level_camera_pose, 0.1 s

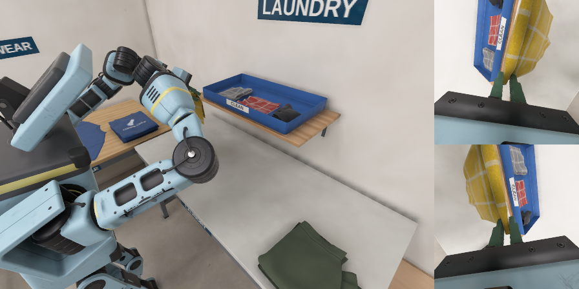R -97 313 734, 53 62 58, 48 -78 40, 12. L -192 314 848, 65 63 43, -48 78 -40, 15. Base. Camera 860, -3 59 80, 100 6 0
R476578434553562558548422540012 L452578462565563543452578460015 B500500500

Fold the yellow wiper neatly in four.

R476572434555560559546420539006 L453572462566560544453579461007
